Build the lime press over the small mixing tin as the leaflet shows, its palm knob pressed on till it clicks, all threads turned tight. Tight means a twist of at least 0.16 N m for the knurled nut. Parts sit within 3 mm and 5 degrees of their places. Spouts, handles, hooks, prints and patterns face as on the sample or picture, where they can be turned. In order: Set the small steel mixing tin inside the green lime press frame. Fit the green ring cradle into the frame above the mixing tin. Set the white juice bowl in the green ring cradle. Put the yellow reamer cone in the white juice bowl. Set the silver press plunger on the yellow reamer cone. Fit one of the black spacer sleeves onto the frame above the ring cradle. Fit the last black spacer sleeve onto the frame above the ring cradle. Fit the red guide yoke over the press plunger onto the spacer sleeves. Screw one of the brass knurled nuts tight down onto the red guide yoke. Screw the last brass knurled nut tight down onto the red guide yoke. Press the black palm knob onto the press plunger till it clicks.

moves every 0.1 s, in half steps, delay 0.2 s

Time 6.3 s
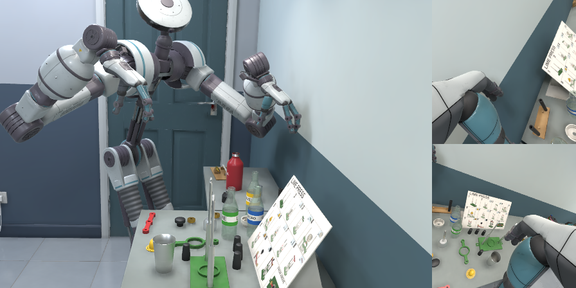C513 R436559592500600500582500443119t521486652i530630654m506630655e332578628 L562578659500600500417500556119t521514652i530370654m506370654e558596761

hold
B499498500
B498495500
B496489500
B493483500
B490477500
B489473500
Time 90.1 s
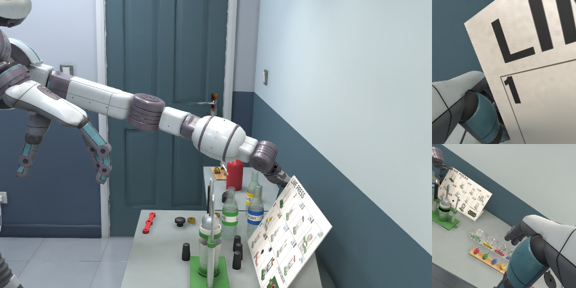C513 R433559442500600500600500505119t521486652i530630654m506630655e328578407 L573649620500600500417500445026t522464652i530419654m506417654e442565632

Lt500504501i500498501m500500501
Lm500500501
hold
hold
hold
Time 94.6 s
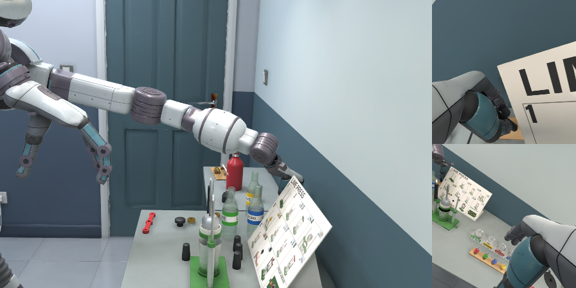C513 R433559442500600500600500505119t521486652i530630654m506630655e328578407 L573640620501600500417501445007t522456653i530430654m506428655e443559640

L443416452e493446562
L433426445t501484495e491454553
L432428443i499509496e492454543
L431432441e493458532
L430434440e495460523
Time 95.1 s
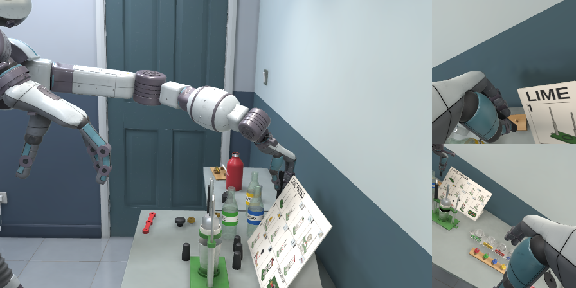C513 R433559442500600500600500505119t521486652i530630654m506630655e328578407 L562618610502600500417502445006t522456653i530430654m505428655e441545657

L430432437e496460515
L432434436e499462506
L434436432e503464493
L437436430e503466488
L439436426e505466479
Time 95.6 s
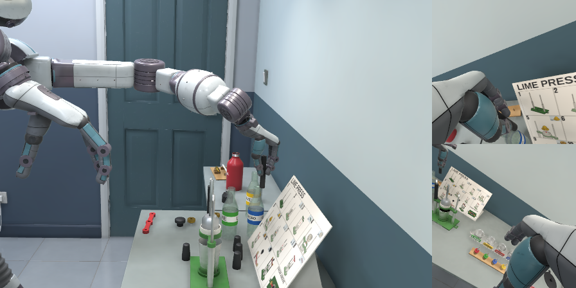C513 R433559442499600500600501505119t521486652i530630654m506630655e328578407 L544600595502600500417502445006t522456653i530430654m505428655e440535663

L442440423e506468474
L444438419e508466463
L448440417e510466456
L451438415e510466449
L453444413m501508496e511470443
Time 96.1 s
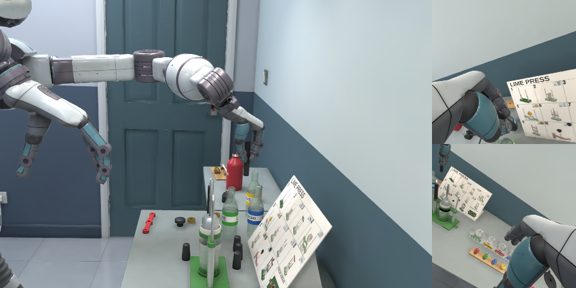C513 R433559442499600500600501505119t521486652i530630654m506630655e328578407 L528585576501600500417501445006t522456653i530430654m505428655e441526658

L457440410e509468437
L459446409t501487496i500507498m501507497e509470430
L462448406t501489497i500505499m501506498e506470427
L464448405e502468424
L463454404i500506498
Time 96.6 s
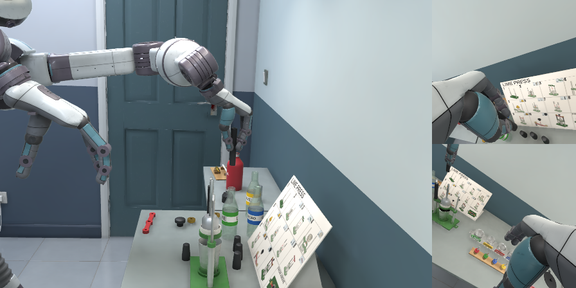C513 R433559442499600500600501505119t521486652i530630654m506630655e328578407 L517570554501600500417501445007t522456653i530430654m506428654e443518643

L463458404m500506497
L463482404e498486418
L466508411e495486425
L479546444e499508454
L492574479t500488496e504530485
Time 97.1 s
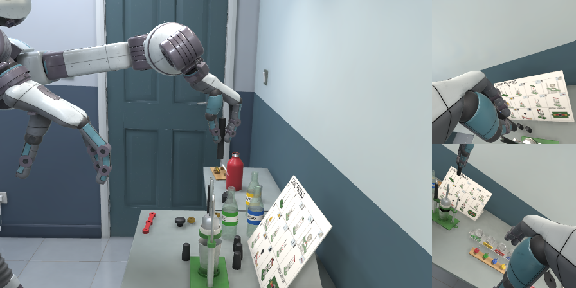C513 R433559442499600500600501505119t521486652i530630654m506630655e328578407 L507559529501600500417500445007t522456653i530430654m506428655e444512622

L501574502
L502548503
L500520503m501506497
L497508500t500489497i499506498
hold
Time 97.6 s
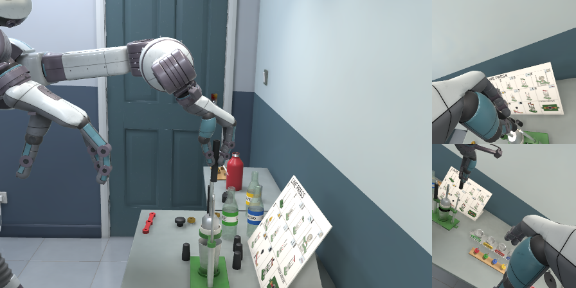C513 R433559442499600500600500505119t521486652i530630654m506630655e328578407 L505573522500600500417500444007t522456653i530430654m506428655e444517616

hold
L500514500501500494500
L500528500501500492500
L499534498
L500528500
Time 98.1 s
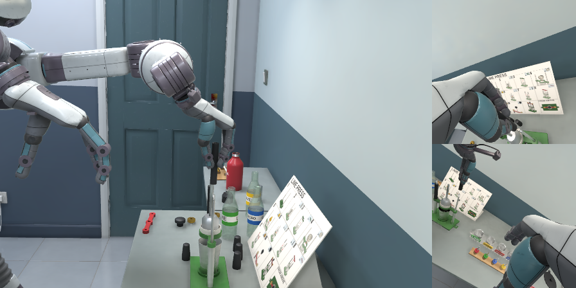C513 R433559442500600500600500505119t521486652i530630654m506630655e328578407 L504574522502600500417502444007t522457653i530430654m506428654e444518616

L499522498
L500516500
L500512500
L500514500e500500500
L500528500
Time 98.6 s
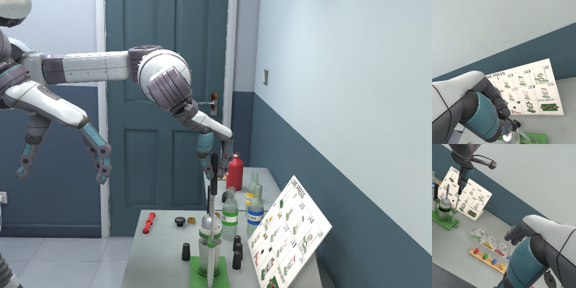C513 R433559442500600500600500505119t521486652i530630654m506630655e328578407 L504581522504600500417504445007t522457653i530430654m506428654e445522616

L500542500
L500562500
L500570500e503566500
L500576500e503572500
L500578500t501487496e502564499
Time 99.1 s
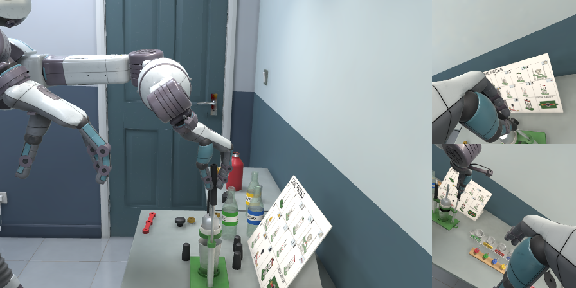C513 R433559442500600500600500505119t521486652i530630654m506630655e328578407 L504588522504600501417504445007t522457653i530430654m506428654e445526616

L500576500t501486495i500507497m500507497e499570498
L498570501t501484495i500509497e496570501
L498556501t501483495m500508497e494550499
L500540500t501484495i499509497
L500526500
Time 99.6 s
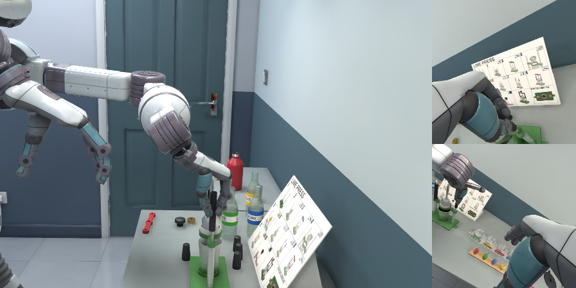C513 R433559442500600500600500505119t521486652i530630654m506630655e328578407 L504609522504600501417504445007t522456653i530430654m506428654e445544616

L498520501t501487496i499507497m501507497
Lt500490497i499506498m501506497
Lt500488496i500507497m501507497
Lt501486495i500508497
Lt501484494i500510496m500508496
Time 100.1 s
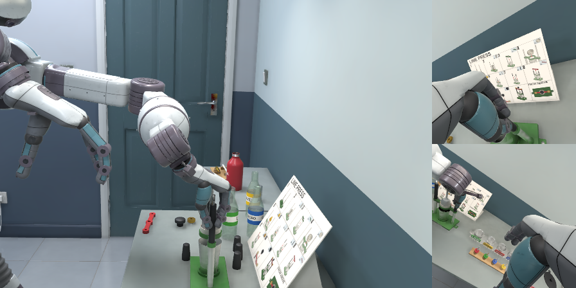C513 R433559442500600500600500505119t521486652i530630654m506630655e328578407 L504616522504600501417504445007t522456653i530430654m506428655e445549615

Lt500488496i499507497m500506497
Lt500496499i499502499m500502499
Lt500501500i500499500m501499500
hold
Lt500501500i500499500m500499500
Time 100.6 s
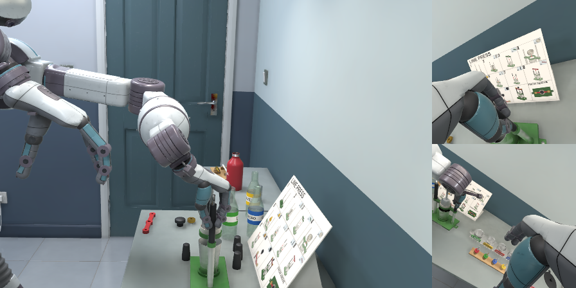C513 R433559442500600500600500505119t521486652i530630654m506630655e328578407 L504616522504600500417504445007t523456653i530430654m505428654e445549615

Lt500501500i500499500m500499500
Lt500503500i500497500m500497500
Lt500505500i500496500m500495500
Lt500504500i500496500m500496500
Lt499501500i500497500m500498500
hold
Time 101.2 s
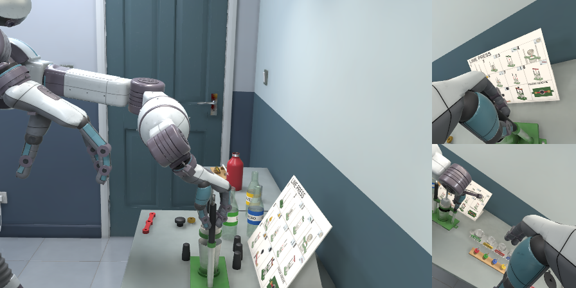C513 R433559442500600500600500505119t521486652i530630654m506630655e328578407 L504616522504600501417504445015t523460653i530426654m506424654e445549616

Lm500501500
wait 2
L500488500t500504500i500495500m500496500
L500474500t500507500i500493500m500493500
L500450500
L500432500e505462504
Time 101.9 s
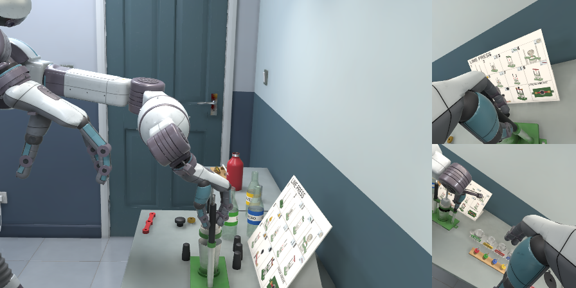C513 R433559442500600500600500505119t521486652i530630654m506630655e328578407 L504616522504600500417504445020t522462653i530422654m506422655e445549616

L500418500e505452504
L500416500e504452502
L500418500e501454502
L500424500
L500442500
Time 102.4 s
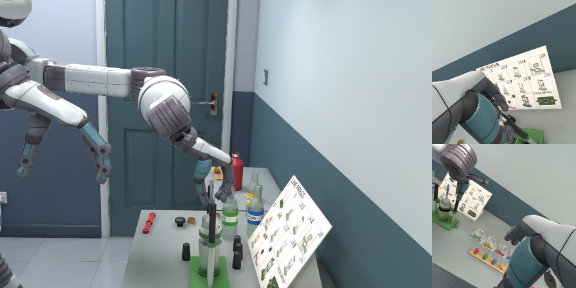C513 R433559442500600500600500505119t521486652i530630654m506630655e328578407 L504596522505600500417504445032t522468653i530416654m506416655e446539617

L500462500
L501482502
hold
hold
hold
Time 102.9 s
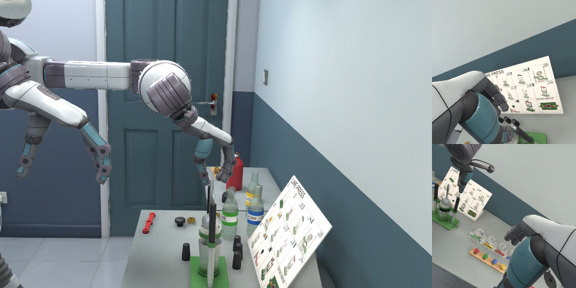C513 R433559442500600500600500505119t521486652i530630654m506630655e328578407 L504585522504600500417504445032t522468653i530416654m506416655e446533617

Lt500505501i499493502m500505497
Lt499518503i496478503m501520483
Lt499532502i494468502m502530460
Lt500536499i493463497m502524447
Lt501529496i495475495m502510458
Lm501501481
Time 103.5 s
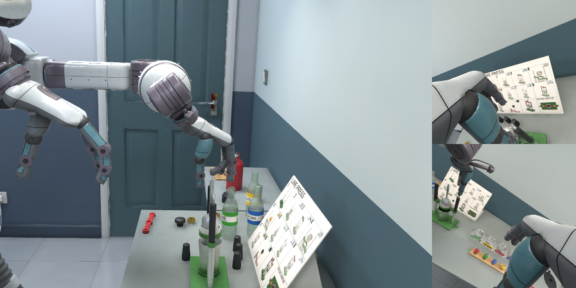C513 R433559442500600500600500505119t521486652i530630654m506630655e328578407 L504585522504600500417504445056t521491656i526389658m507442626e446533617

Lm500500494
Lm500499497
L500498500t500499500i499500500
L498486501500504500500
L496470508500506500500t500495501i500502500
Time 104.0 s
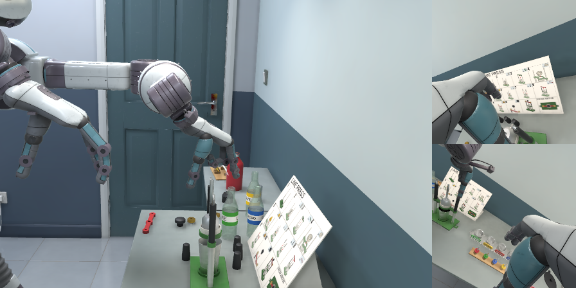C513 R433559442500600500600500505119t521486652i530630654m506630655e328578407 L504585522504600500417504445084t522513652i522373654m508446595e446533617

L480462534500512500500t500493501i500505501e502474550
L464466563500516500500t500490501i500508501e500470586
L453486588500516500500t500489500i500509500e495460612
L448508599500514503500t499489500i500510500e488468617
L445530599501512504500t499489500i500510500e485492617
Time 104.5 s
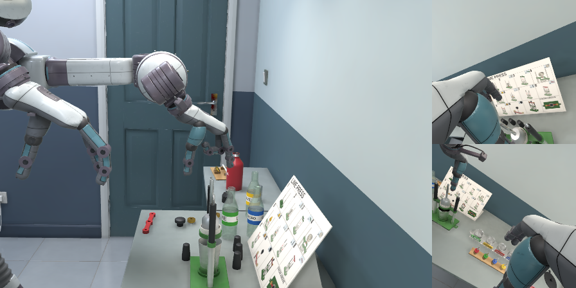C513 R433560441500600500600500505119t521486652i530630654m506630655e328578407 L499578530505600500412505453071t522503653i521380655m509445593e446528626

L446542596501510504500t500490499i500511500e482514612
L447550595500510503500t501490495i500511495e478524610
L449546593501512502500t502489488i501511489e471522610
L447550595501512502500t502489483i502510484e465524606
L449550593501512502500i502509486e461522604
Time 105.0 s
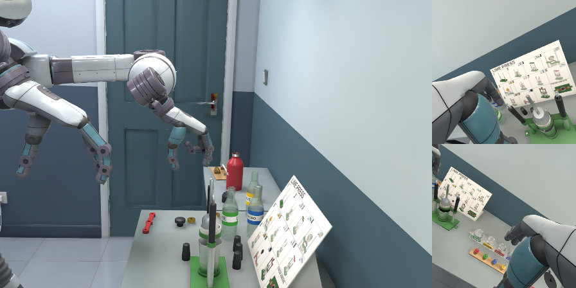C513 R433559442500600500600500505119t521486652i530630654m506630655e328578407 L486587554504600500408504462044t522486651i522398652m509445593e442527656

L449556593501512504500t501494491i502504492e458526602
L452554591501512504500t500494496i501503496e452526601
L454552590501512502500t500496498i501503499e445524599
L453554588501510502500e438540599
L451560589500510503500
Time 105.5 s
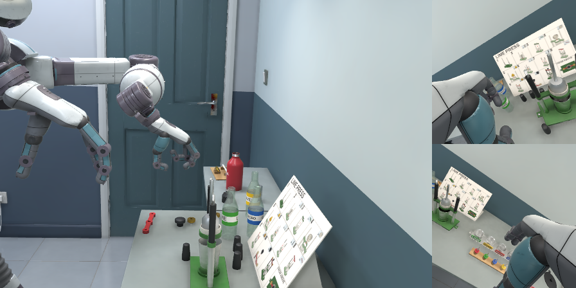C513 R433559442500600500600500505119t521486652i530630654m506630655e328578407 L473600578503600500404503473026t524474634i525409635m509445593e431533683

L454558590500510503500
L454560590501510502500t500498499i500502499m500500499
L454562587501510502500t500499500i500501500m500501500e419522583
L455564584500508500500i500502499e415518581
L456566583500508500500i500499500e412520573
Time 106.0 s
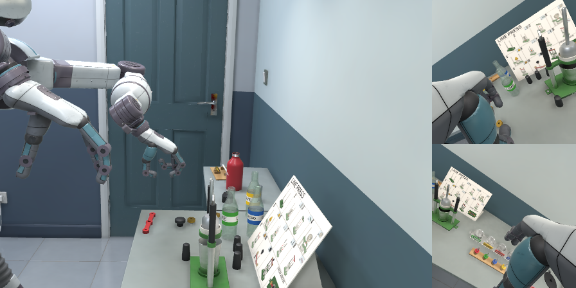C513 R433559442500600500600500505119t521486652i530630654m506630655e328578407 L461615601502600500402502482023t524472633i525412635m509445593e413543707

L460572581501510502500e410522570
L462578577500512503500e410522560
L467588563498514501500e421524547
L475598548500516500500e440528533
L487604527500516500500e469534512
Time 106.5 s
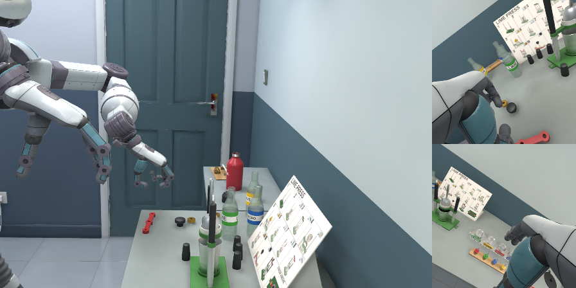C513 R433559442500600500600500505119t521486652i530630654m506630655e328578407 L450633622501600500400501491023t524472633i525412635m509446593e391548725

L495600511501512502500e493538497
L501578502500508500500e504532492
L502550499500504500500
L500524500
hold
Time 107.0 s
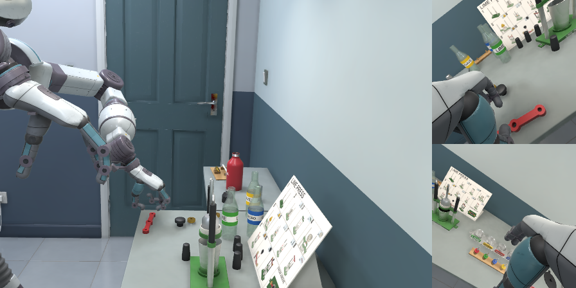C513 R433559442500600500600500505119t521486652i530630654m506630655e328578407 L447656627501600501400501502023t524472633i525411635m509446593e384556728

L500500500
hold
L500502500
L500512500499500498500
L500526500
L499542498499500496500
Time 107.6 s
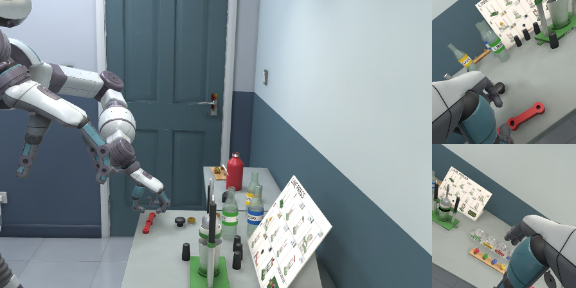C513 R433559442500600500600500505119t521486652i530630654m506630655e328578407 L448659627501600501400501502023t524472633i525411635m509446593e384558727

L499548498t500498500i500501500
L497542500t500499500e504520492
L501528502t500496499i500503499m500500498e505510494
L500514500499500498500t500498500i500502501m500499500e502504496
L500508500t500495500i500505501
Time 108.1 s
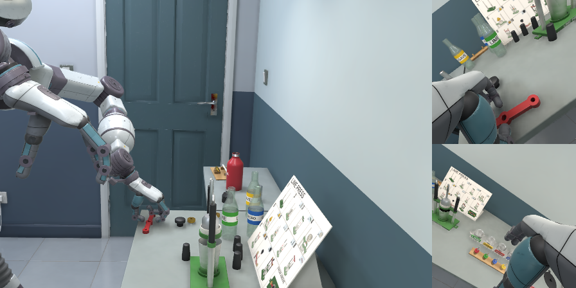C513 R433559442500600500600500505119t521486652i530630654m506630655e328578407 L447668627503600500400503503021t524471633i525412635m509446593e384563726

Lt501492501i501508501m500500501
Lt500490500i501510500
Li501505500
Lt500501500i500501500
Lt501503499i501503499m500500498
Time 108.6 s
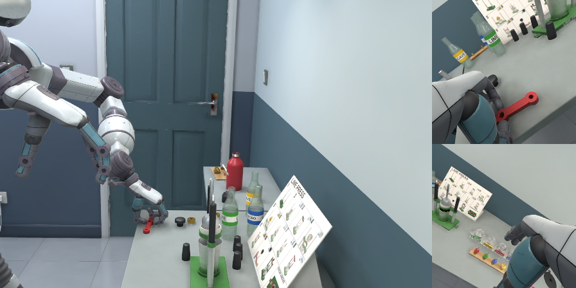C513 R433559442500600500600500505119t521486652i530630654m506630655e328578407 L447670626504600500400504503013t524465633i526419635m509446593e385564725

Lt501500498i501506497m500501496
Lt501496498i501508497
Lm500500496
Lt500493498i501508498m500500496
L500502500m500500496
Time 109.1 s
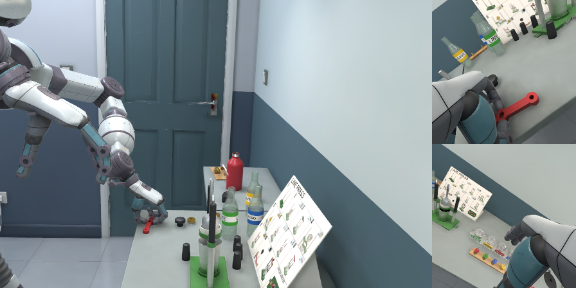C513 R433559442500600500600500505119t521486652i530630654m506630655e328578407 L448670627504600500400504503009t524464632i527423634m509447590e385564725

Lt501492498m500500496
Li501508497m500500496
hold
L500500500m500500496
L500490500
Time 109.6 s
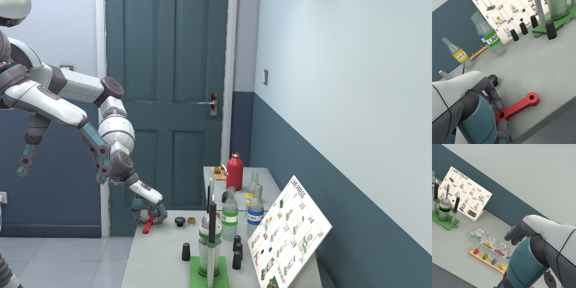C513 R433559442500600500600500505119t521486652i530630654m506630655e328578407 L448670627504600500400504503008t524463632i526424635m509446584e385564725

L500472500
L500440500m500498498
L500412500500498500500e490456517
L502396496e495450513
L508392487500498500500e505452506
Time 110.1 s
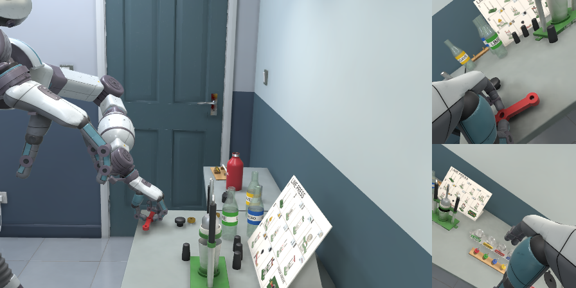C513 R433559442500600500600500505119t521486652i530630654m506630655e328578407 L448664627504600500400504503009t524463633i526424635m509446580e383561727

L518398470501498502500e524460492
L529406455501496502500e548466478
L540416439e568470461
L546428430500498500500e578474451
L551432424e582476443
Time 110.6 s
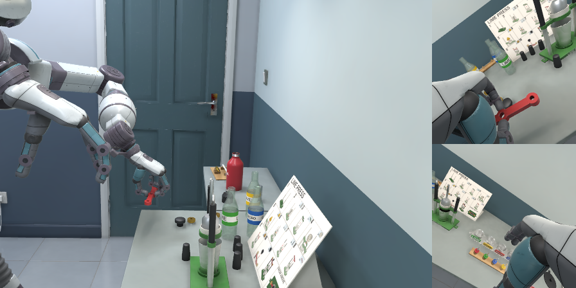C513 R433559442500600500600500505119t521486652i530630654m506630655e328578407 L451638621504600500400504500009t524463633i526424635m509444578e387550727

L552438421500498500500e583478438
L550440419e581478432
L553442420502498499500e577476430
L552446418500498500500e572476426
L552444418500498500500e567474425
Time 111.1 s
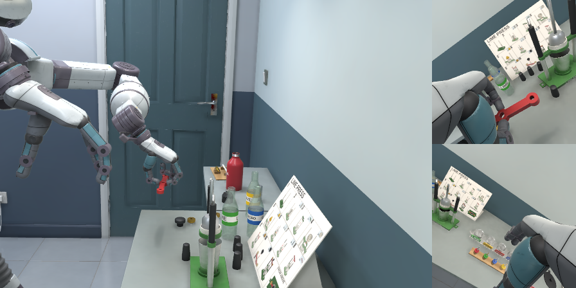C513 R433559442500600500600501505119t521486652i530630654m506630655e328578407 L463621602504600500400504498009t524463633i526424635m509444578e407544713

L553444420499498498500e563474423
L553446420499498498500e558474424
L553444420499498498500e554474421
L553442420500498497500e550472419
L550444419e546474417
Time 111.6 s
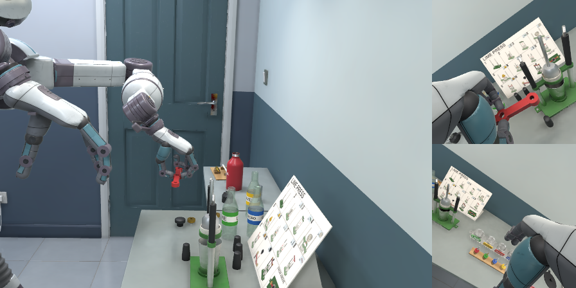C513 R433560442499600500600501505119t521486652i530630654m506630655e328578407 L477607582504600500400504496009t524463633i526424635m509444578e424538693

L550444419500498500500e542474418
L553444420e538472416
L553446420499498498500e534474417
L554448417e530476415
L552458418499498498500e527480411
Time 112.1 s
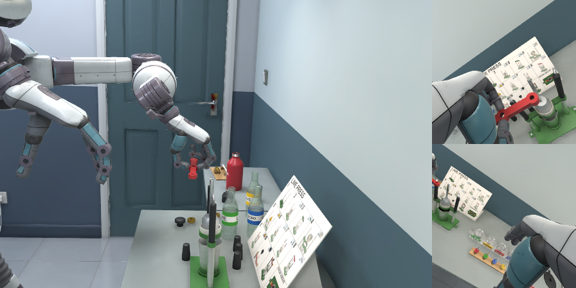C513 R433559442499600500600501505119t521486652i530630654m506630655e328578407 L490593561504600500400504494009t524463633i526424635m509444578e436531672

L544490431499496498500
L533522449499496498500
L519538474
L507534493
L501522504
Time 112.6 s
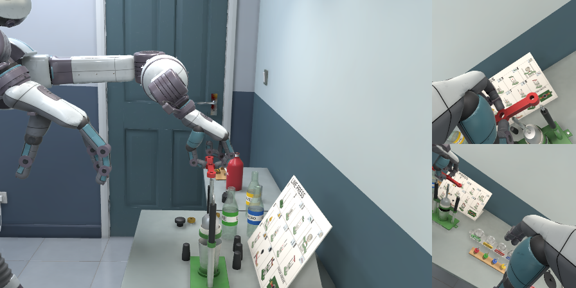C513 R433560442499600500600501505119t521486652i530630654m506630655e328578407 L502587542504600500400504492009t524463633i526424635m509444578e443528652

hold
hold
hold
hold
hold
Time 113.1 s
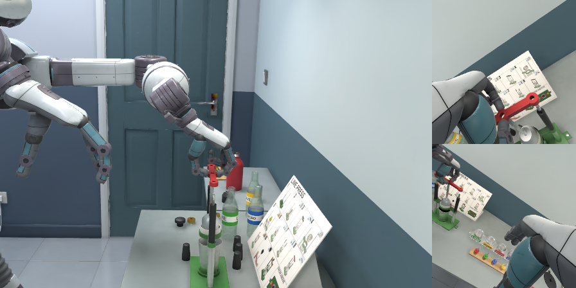C513 R433559442500600500600500505119t521486652i530630654m506630655e328578407 L503592541505600500400505491009t524463633i526424635m509444578e443531651

L500502500
L500506500498500501500
L500510500
L501514502e500502500
L500516500
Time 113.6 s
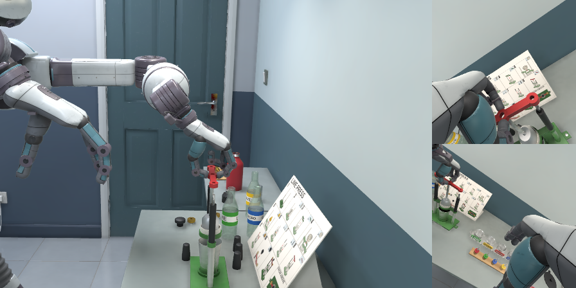C513 R433559442500600500600500505119t521486652i530630654m506630655e328578407 L503592541504600500400504491009t524463633i526424635m509444578e443532651

L500516500
L500518500
L503518500
L503518500
L500520500
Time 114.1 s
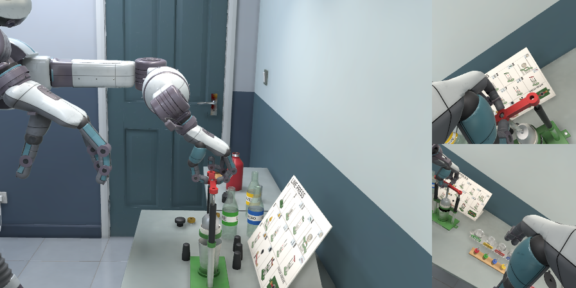C513 R433559442500600500600500505119t521486652i530630654m506630655e328578407 L503597541504600499400504491009t524463633i526424635m509444578e443534651

L500524500
L500528500
L500524500e500508497
L500518500
L500506500
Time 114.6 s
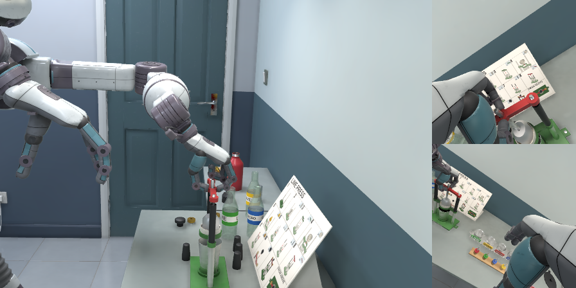C513 R433559442500600500600500505119t521486652i530630654m506630655e328578407 L504602541504600499400504491009t524464633i526424635m509444578e443537651

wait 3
L500502500t501496499i501504498
Lt500500501i500501500
L500500500t500501500i500499500
hold
Lt500501499i500499499
Lt500502500i500499500
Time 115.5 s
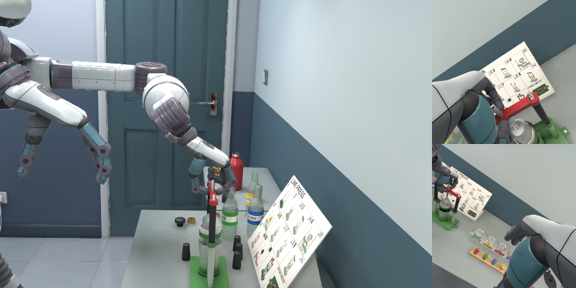C513 R433559442500600500600500505119t521486652i530630654m506630655e328578407 L504605541504600499400504491011t524464633i526423635m509444578e443538651

Lt500503500i500498500
Lt500503500i500498500
Lt500501500m500500502
Lt500499500i500498500m500501507
Lt500498500
Lm500500507
